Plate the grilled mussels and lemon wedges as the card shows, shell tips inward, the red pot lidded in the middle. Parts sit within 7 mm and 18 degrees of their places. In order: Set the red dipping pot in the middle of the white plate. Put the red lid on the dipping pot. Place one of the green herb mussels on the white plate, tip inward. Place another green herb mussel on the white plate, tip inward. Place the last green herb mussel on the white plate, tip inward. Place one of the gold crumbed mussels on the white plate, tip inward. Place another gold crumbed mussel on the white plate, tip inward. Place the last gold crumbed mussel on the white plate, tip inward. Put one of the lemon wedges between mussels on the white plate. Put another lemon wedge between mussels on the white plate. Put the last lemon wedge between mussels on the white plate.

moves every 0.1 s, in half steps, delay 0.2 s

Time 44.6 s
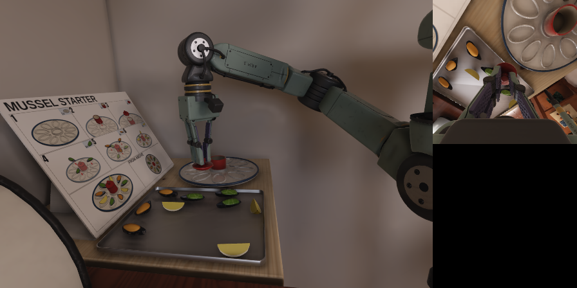C514 R492541395500600499584501555015e574507417

R527500602
R524504592
R521508578
R515508556
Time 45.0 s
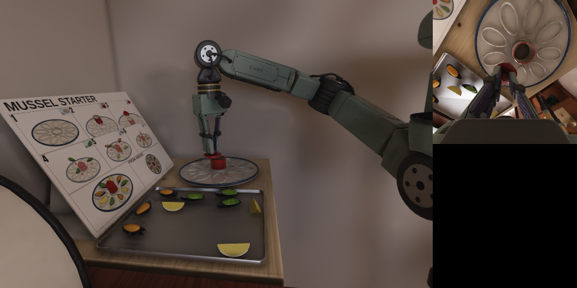C514 R498541416500600499584501555015e583511420

R511508535
R505506518
R502502508
hold
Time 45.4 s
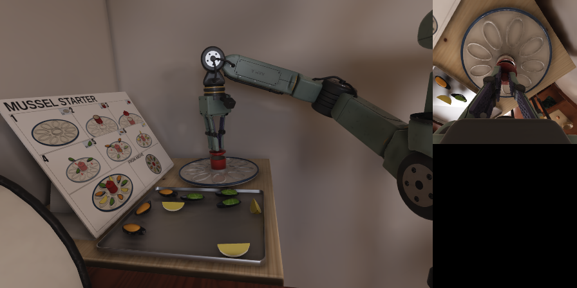C514 R502543429500600499584500555015e586513421

hold
hold
R497508499e503494498
R497516499e505490497
R500518500e505490497
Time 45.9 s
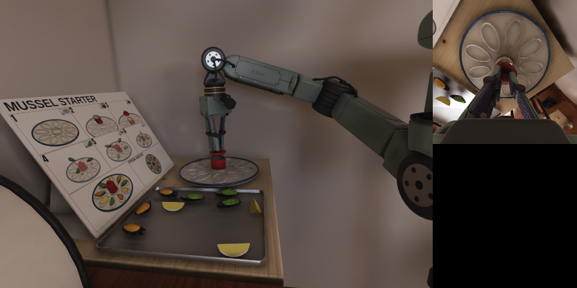C514 R502543430500600500584500555015e586513421

R500514500e507490496
R500510500
R500508500
R500506500
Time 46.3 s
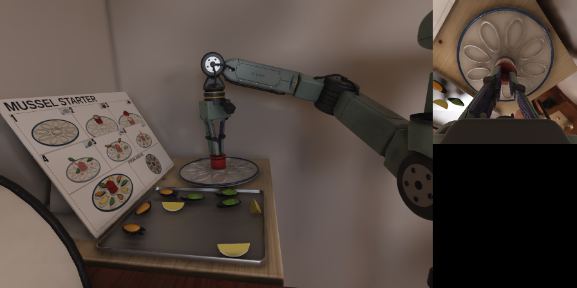C514 R501547430500600500584500555015e588511420

R500504500500500500523
hold
hold
hold
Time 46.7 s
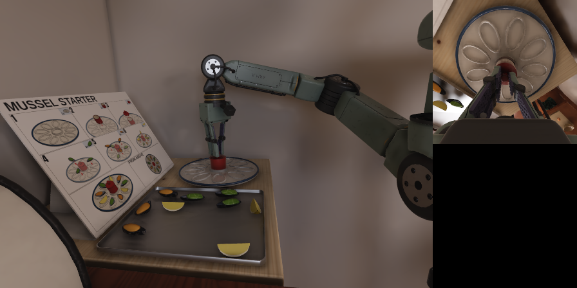C514 R501548430500600500584500555015e588511420

hold
hold
hold
R500494500
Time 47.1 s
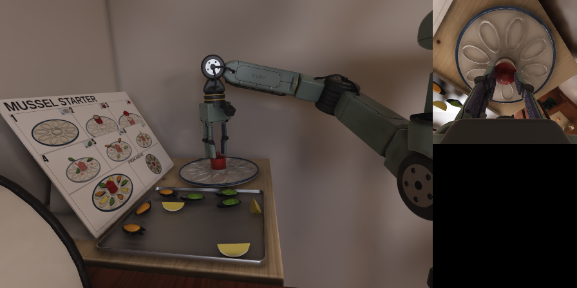C514 R501548430500600500584500555038e588511420

R500488500
R502480492500502500500
R504476479500506500531
R508482452500516500500
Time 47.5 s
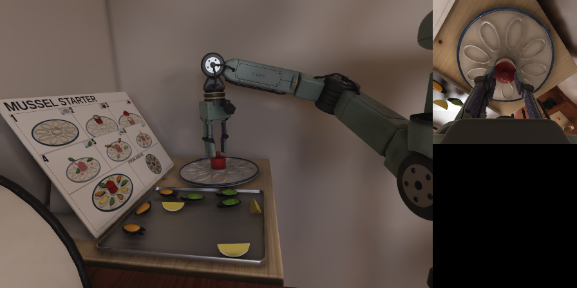C514 R501546430500600500584500555038e588511420

R510490423500524500500
R514496405500530500500
R516502397500534500500
R516512397499534498500e503502501
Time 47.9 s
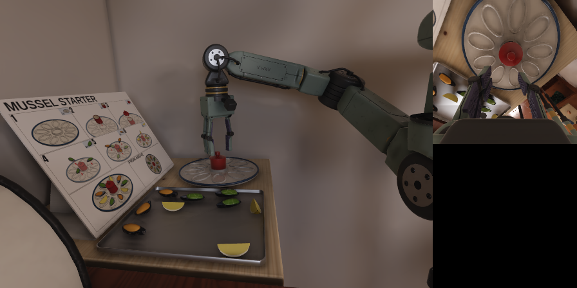C514 R503543417500600500590500543057e590507419

R514522398497534499470e496510505
R512532411498530501500
R512538422498524501500
R509534442497518499500
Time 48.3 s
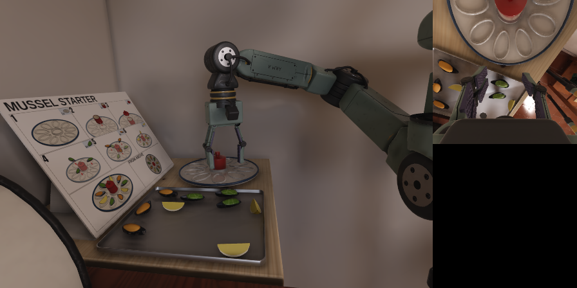C514 R506547395500600501598500518067e591506418

R505524463497512499500
R501514481
R501506493500502500500
hold
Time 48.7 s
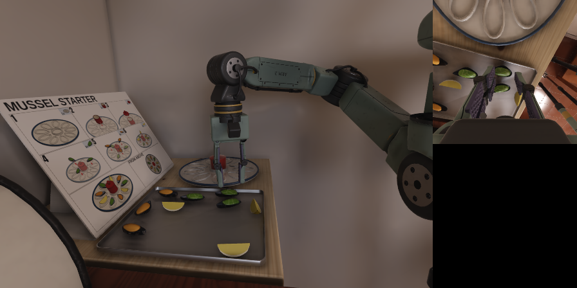C514 R508553384500600500600500506039e591505418

R500500500
hold
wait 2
R500500500498508501530
R500500500498518501500
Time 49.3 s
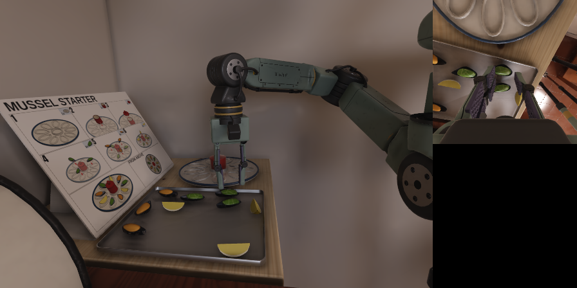C514 R508553383500600500600500506039e590505418

R500500500500540500500e495508503
R497500499500562500500e491512505
R497500499499578498500e491510505
R497500499500584500500
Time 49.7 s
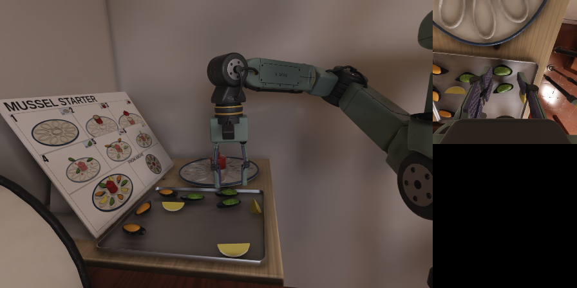C514 R508553383500600500599500483054e591505418

R497500499500588500500e499496498
R497500499500588500500e497500499
R497500499500588500500e497506502
R497500499500588500500e499496498
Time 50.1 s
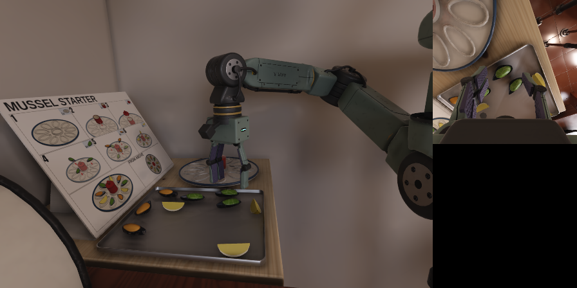C514 R507553383500600500575500433069e590505418

R497500499500588500500e496502500
R497500499500588500500e497498499
R497500499500590500500e497504502
R497500499500590500500e497498499
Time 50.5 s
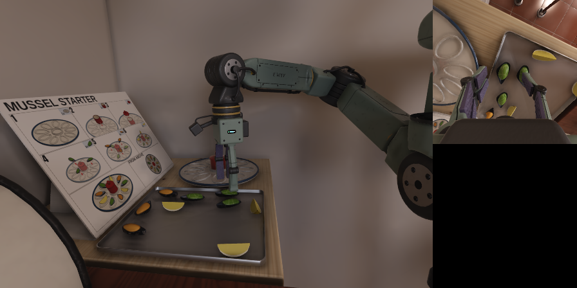C514 R507553383500600500509500400069e589505418

R497500499500590500500e496504500
R497500499500588500500e499498498
R497500499500586500500e497504502
R497500499500588500500e497498499
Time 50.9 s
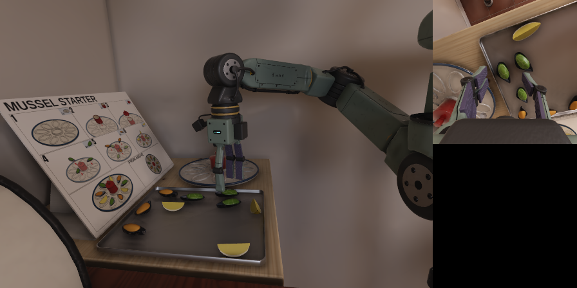C514 R506553383500600500444500417069e588505418

R497500499500588500500e497504502
R499500498500586500500e497498499
R497500499500576500500e497504502
R498500501500564500500e495508503
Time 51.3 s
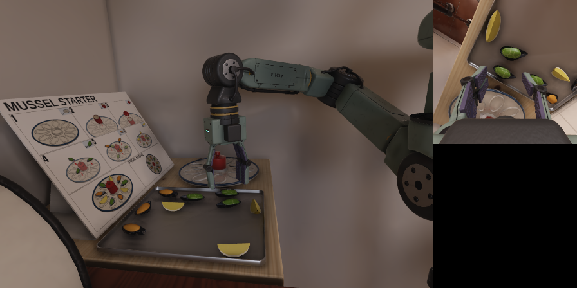C514 R506553382500600500405500470069e588505418

R498500501500548500500
R500500500500532500500
R500500500500518500500
hold
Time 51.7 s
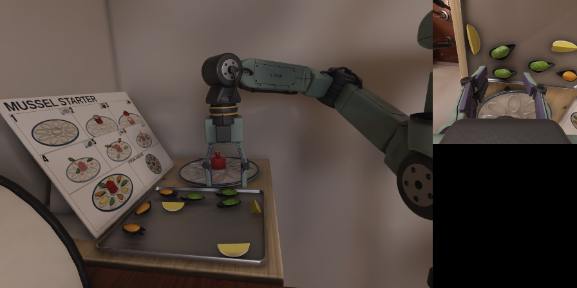C514 R505553383500600500401500513069e587506418

hold
hold
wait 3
R502514499
R502526499
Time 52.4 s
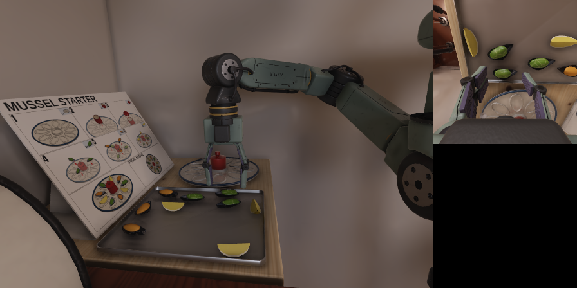C514 R505553383500600500402500518069e588504418

R500530500
R500524500
R500516500
R500508500500500500486
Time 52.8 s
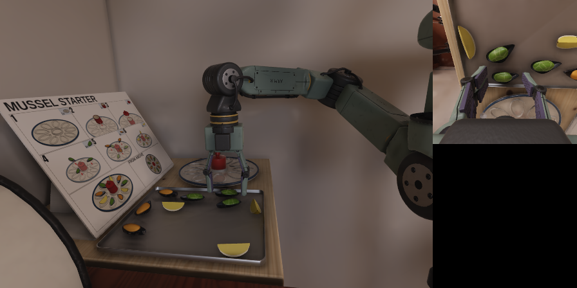C514 R505559382500600500402500518069e588506419

hold
hold
hold
hold
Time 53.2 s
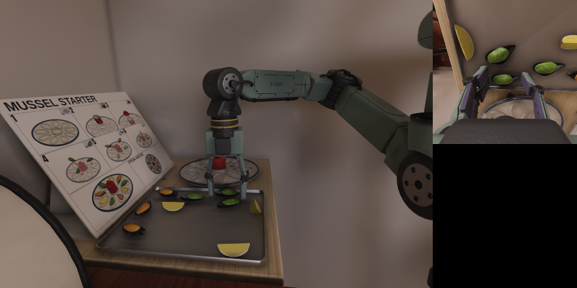C514 R505560382500600500402500517061e588507419

hold
R500498500
R500492500
R501482502
R506466515
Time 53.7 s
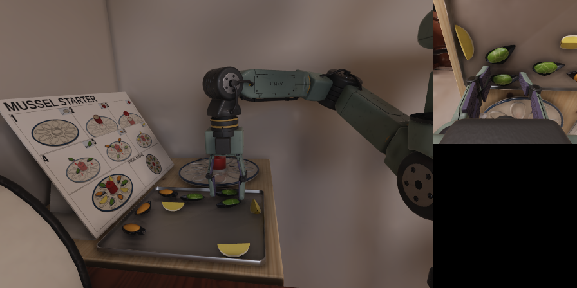C514 R505560382500600500402500517057e588507419

R513454536497502499500e521498500
R524460567e540510505
R533474596497502499500
R540486613496502500500
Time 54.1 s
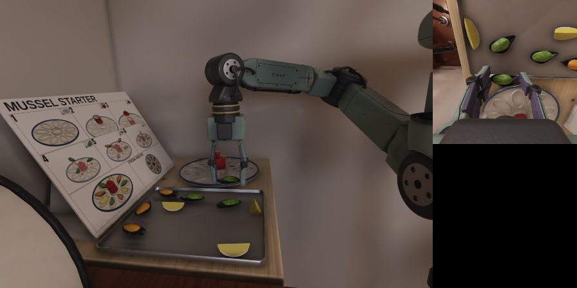C514 R507552388500600499402500518057e590506419

R542498616497502502500
R536508601498502501500
R531516588499502498500
R522518563499502498500
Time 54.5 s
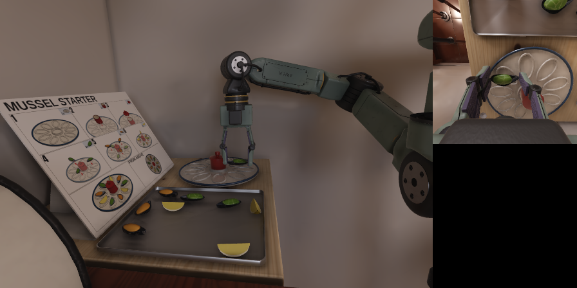C514 R516550412499600496402500520057e603510420

R514514542500502500500
R507508521
R502504508
hold
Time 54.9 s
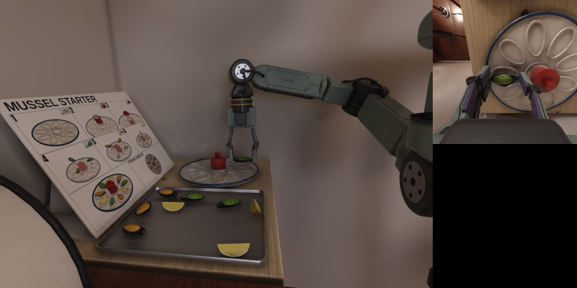C514 R521553425499600494402500521057e608514420

hold
hold
R500514500
R500526500
R498526501
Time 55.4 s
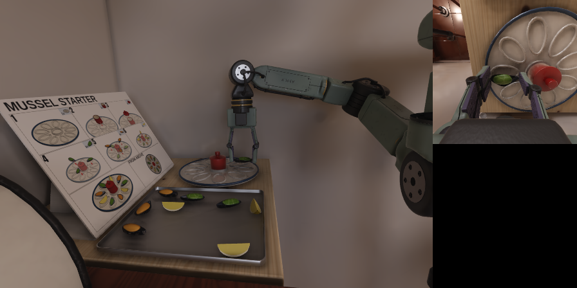C514 R521553425499600495402500521057e608514420

R500522500
R500514500
R500506500500500500505
hold
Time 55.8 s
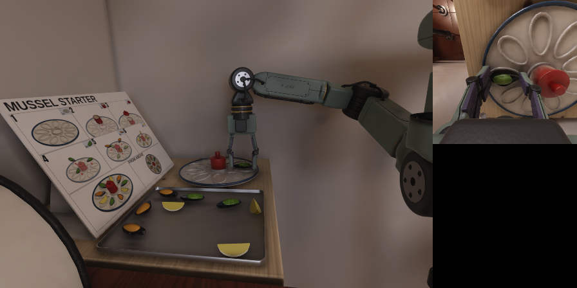C514 R521558425499600495402500521057e609517421

hold
R500500500
hold
R500494500
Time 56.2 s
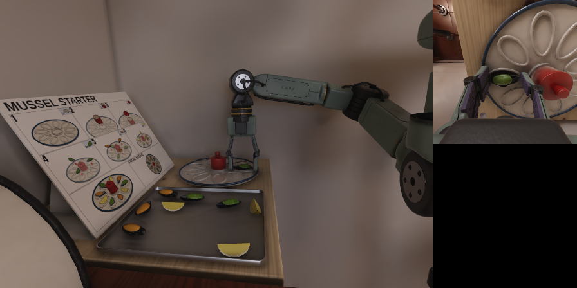C514 R521559425499600495402500521062e609517421

R499484498500498500500e500500500
R498470488500486500500e493494499
R493462474500472500480e486488499
R485466453503450501500e480468493
R483480436503430501500e477468492
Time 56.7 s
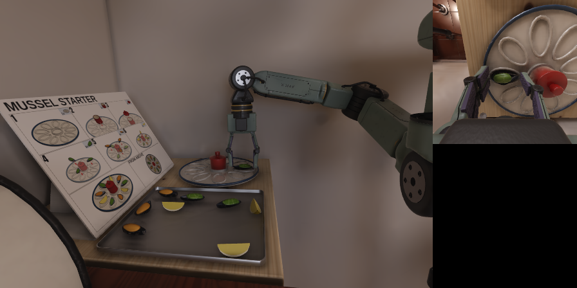C514 R521556424499600495401500517062e608517421

R481492428502422499500
R479498425500418500500
R479500425501418502500
R479500425501418502500e467488498
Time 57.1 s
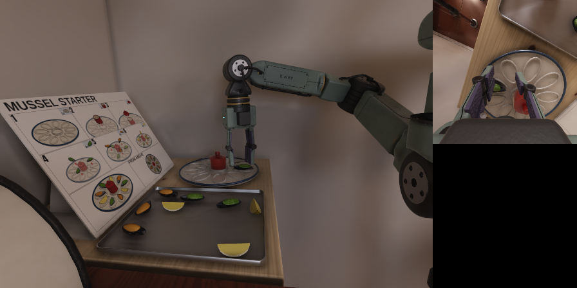C514 R517551411501600497405500470042e603512420

R480500427501420502500e463484495
R481500426501420502500e455504502
R480500427498420501500e448518506
R480502427498418501500e445512501
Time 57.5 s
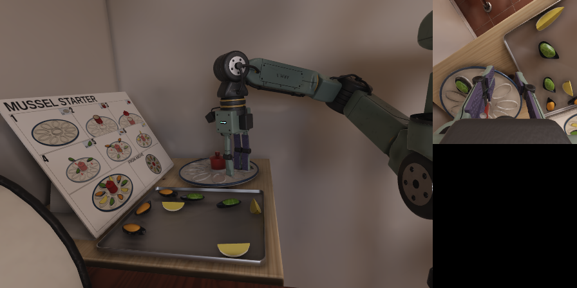C514 R512551395502600499441500419042e595511421

R482506435499428503500e461488492
R485508444499440503500e471488493
R489510460498456501500
R493512474498472501500
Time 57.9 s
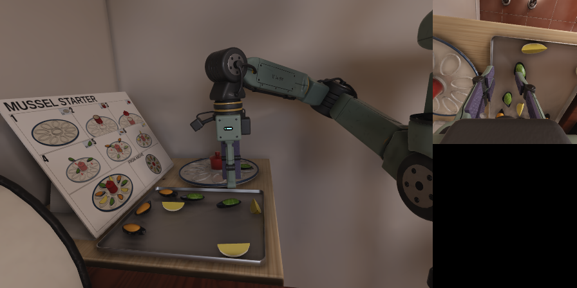C514 R508551379501600500496500400042e585512421

R498508488500486500500
R500502496500494500500
hold
hold
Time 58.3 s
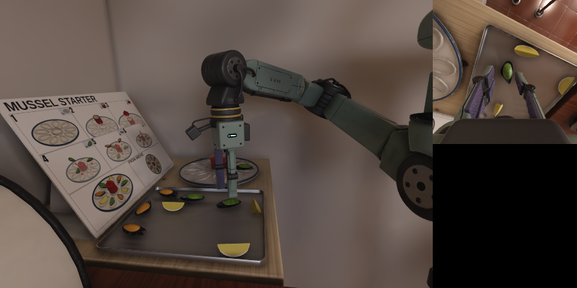C514 R506553373500600500520500402042e580513420

R500500500
hold
hold
R500514500500502500500
R500526500
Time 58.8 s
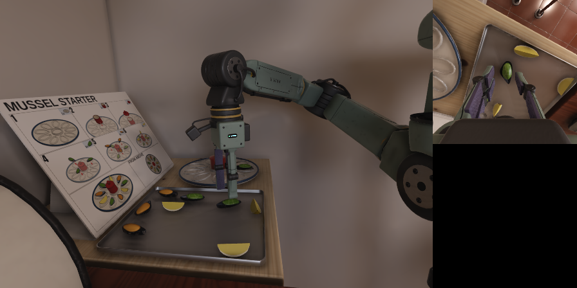C514 R506553373500600500521500402042e580513420

R500528500500502500500
R500522500
R500514500
R500508500501500502483
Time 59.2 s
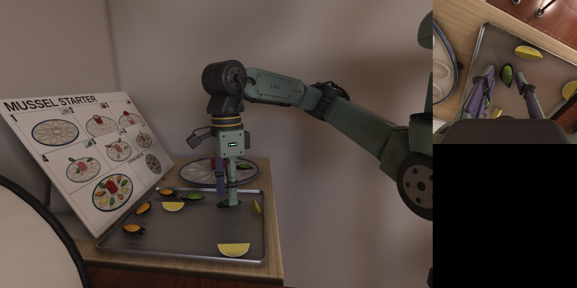C514 R506558373500600500520500402042e580515421

hold
hold
hold
hold
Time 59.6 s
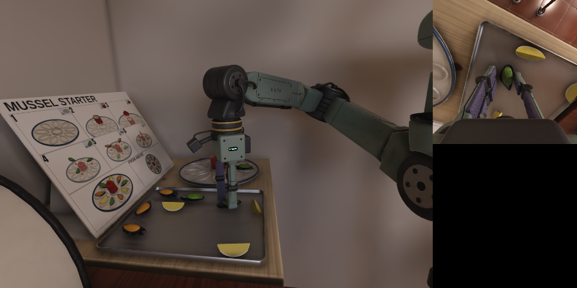C514 R506560373500600500520500402031e580516421

hold
R500498500
R500490500
R499478503500498500500
R496454518499490498500
R494436538499478498500
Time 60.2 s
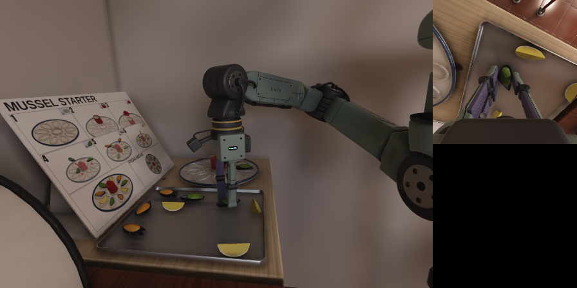C514 R506559373500600500520500402027e580515421

R489430566497458499500e518470492
R484438591497444499500e519476494
R484458603500436500500e514486497
R481482609499430498500e511486496
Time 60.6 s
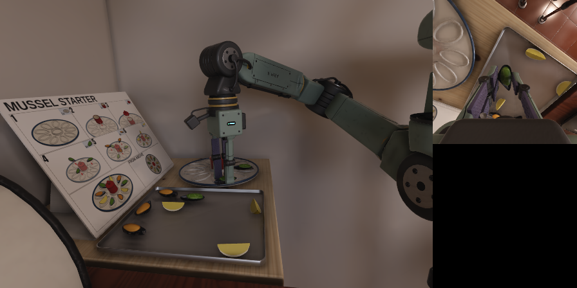C514 R504547381500600499537499407027e582511420

R481494614499430498500e503492498
R481498614500430500500e492506502
R482502611502430499500e487500498
R481504609502430499500e477498497
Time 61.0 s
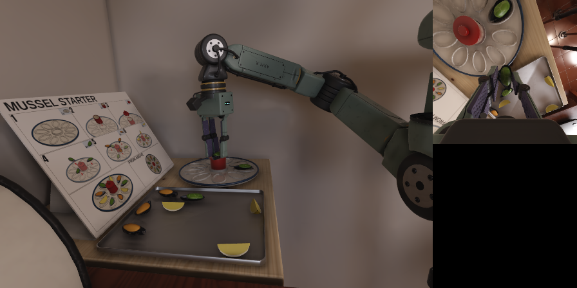C514 R501540405502600498577497437027e584509419

R481502609502430499500
R482504606502434499500
R483506597503440498500
R486508581503448498500
